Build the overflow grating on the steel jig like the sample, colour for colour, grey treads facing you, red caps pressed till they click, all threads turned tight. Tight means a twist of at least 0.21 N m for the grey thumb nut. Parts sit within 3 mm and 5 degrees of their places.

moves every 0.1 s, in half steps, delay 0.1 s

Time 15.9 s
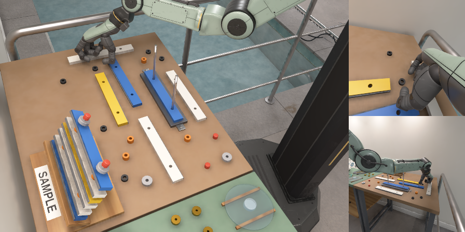C549 R448703481497596472401500512025t523525628i522587630m508552590r487548580e562643473

hold
R497508493t499502500i500498500
R494514489t500505500i501495500
R492522488
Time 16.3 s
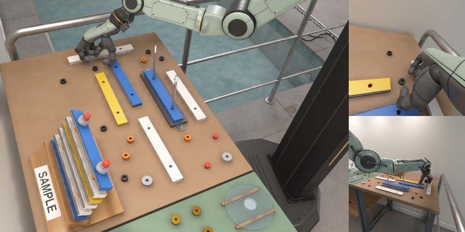C549 R448704481497596473401500512025t522526628i522587630m508552590r487548580e562643472

R494526489t500504500
R495522493t500499500m500500499
R498516498t500501500i500497499m500500497r500501497
R500508500t500504499i500495498m500500496r500500496
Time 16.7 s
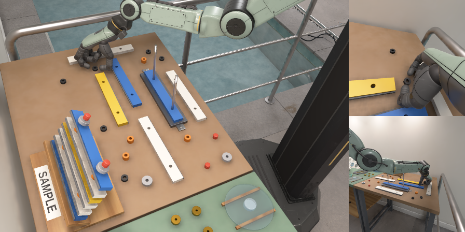C549 R447709478497596473401500512018t522530628i523582630m508552590r487548580e561641472

Ri500495498m500500496
Rt499500500i499502501m500500503r500500503
Rt499498502i499504502r500500503
Rt499499502i500500502r500500503
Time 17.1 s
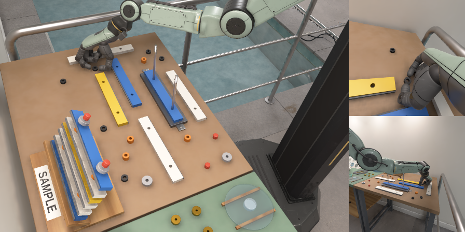C549 R447710478497596473401500512013t523533627i524578629m508552586r487548577e560641472

Rt499503501i500496501
hold
Rt500504500i501495500
Ri501495500
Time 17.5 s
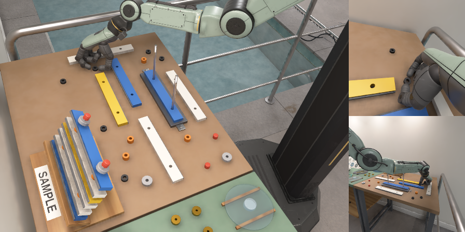C549 R447709478497596473401500512011t522534628i523577630m508552590r487548579e560641472

Rt500503501
Ri500496501
Rt500498500i499500500
Rt500500499i500498499m500500498r500500499
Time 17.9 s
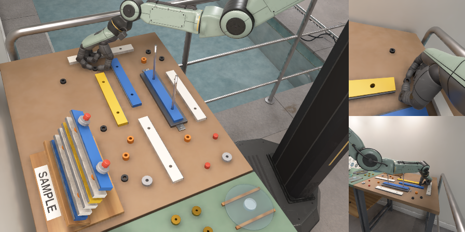C549 R447709479497596473401500512006t523537628i524572631m508552590r487548579e560641472

Rt500502499i501498498m500499496r500500496
Ri501497499
Rm500500496r500500496
Rt500502500m500500496r500500497
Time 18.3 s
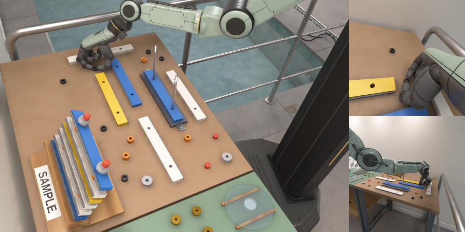C549 R447710478497596473401500512005t523537627i525571630m508551586r487548576e560641472

Ri500497499m500500496r500500497
Rm500500496r500501497
R502504498
R502494498m500501497r500501498
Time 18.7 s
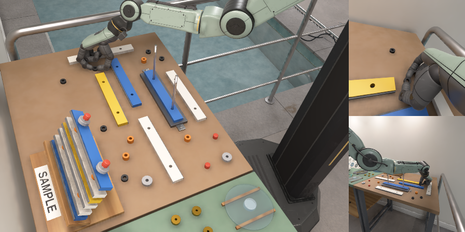C549 R447710478497596473401500512005t523538628i524571630m508552581r487549572e561641472

R507482495500498500500
R522462484498494502500m500501498r500501498
R538448473498492500500i500497499m500501500r500501500
R552440464498490500500i500498500m500500502
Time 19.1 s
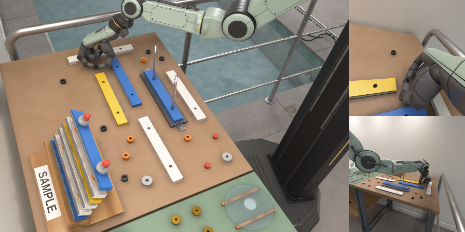C549 R449705477497596472401499510005t523538628i524571630m508553578r486550570e564644471

R559440459498486500500i500497499r500500502
R566438454496484499500t500503500i501496499r500500501
R575430450496480497500t500503499m500501500
R583428445496478497500t500504499m500501499r500500499
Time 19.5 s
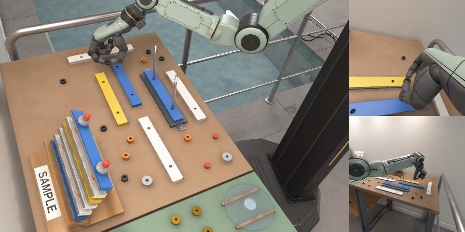C549 R462692468498596471400499501005t523537628i524571631m508553580r486550571e575652467

R587428444495476497500i501496498m500501498r500500498
R587432444495476497500
R589436443495476497500
R592446437495474495500
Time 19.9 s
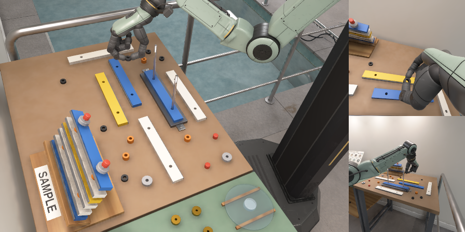C549 R480676456503595470401498485006t522537629i525571631m508554579r486550570e584657463

R595454434495474495500
R594464431495476495500
R592472431495476497500
R582484437495478497500
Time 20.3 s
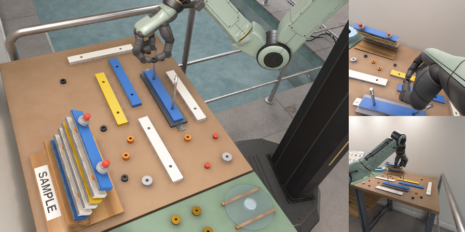C549 R501666442509595469405499469006t522537629i525571631m508554578r486550569e593661460

R562498453497484495500
R539508469497490495500
R517512485
R505510495
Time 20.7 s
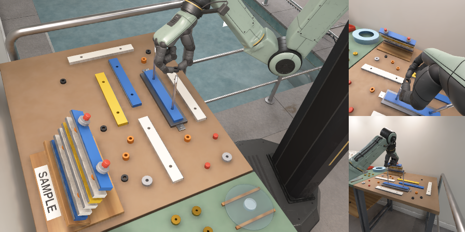C549 R515664431514594468409500458006t522537629i525571631m508554578r486550569e601663457

Rt501503499i500497499m500499501r500500501
Rm500499502r500500502
Rm500499503
Rt500503499r500499502
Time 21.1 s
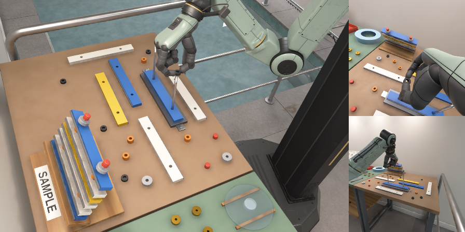C549 R516666431515593468410500457005t523537629i524571631m508553579r486550570e602663456

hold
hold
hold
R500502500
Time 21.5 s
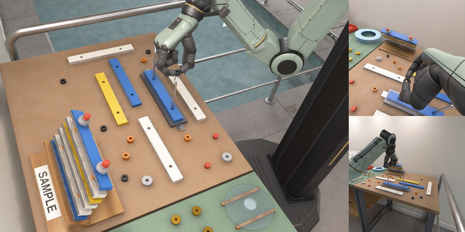C549 R516666431515593468410500457005t523537629i524571631m508553581r487549572e602663456

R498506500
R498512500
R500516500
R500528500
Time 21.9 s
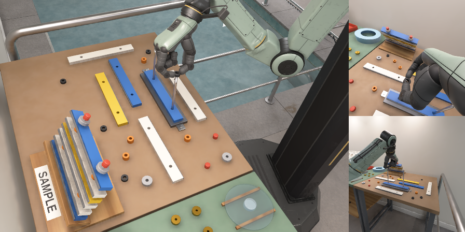C549 R516668431515593468410500457005t523537629i524571631m508553581r487549572e602664456

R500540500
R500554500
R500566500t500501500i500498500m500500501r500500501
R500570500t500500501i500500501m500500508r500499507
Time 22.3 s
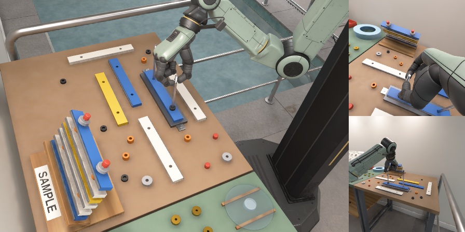C549 R516678431516593468410500457001t523540628i525568630m508553581r487549572e607664456

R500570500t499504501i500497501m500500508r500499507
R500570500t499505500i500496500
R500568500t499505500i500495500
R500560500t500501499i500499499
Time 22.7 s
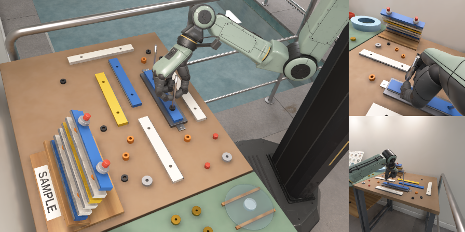C549 R515693431516593467410500457000t522542629i525566631m508552589r487548579e613665455

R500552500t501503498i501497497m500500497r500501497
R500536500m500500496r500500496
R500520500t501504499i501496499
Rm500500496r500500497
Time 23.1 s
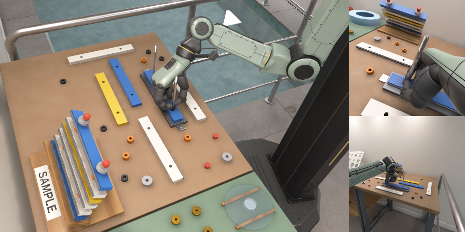C549 R515701431515593467410500457000t523543627i525565630m508552586r487549576e615666455

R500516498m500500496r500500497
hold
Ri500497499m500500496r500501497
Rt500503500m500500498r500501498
